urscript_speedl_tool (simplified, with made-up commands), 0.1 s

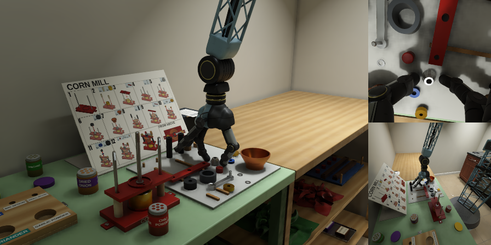R 93 399 974, 0 100 0, -80 0 60, 37, tips 0 -32 175, 30 125 157, 0 29 178, -30 125 157. Camera 431, 0 28 96, 100 1 0

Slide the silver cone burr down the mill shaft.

speedl(in_tool([0.000, 0.000, 0.000, 0.00, 0.00, 0.00]), a=5)
rq_move(199)
set_thumb([0.000, 0.039, 0.000])
set_index([0.000, 0.000, 0.000])
set_middle([0.000, -0.035, -0.003])
set_ring([0.000, 0.000, 0.000])
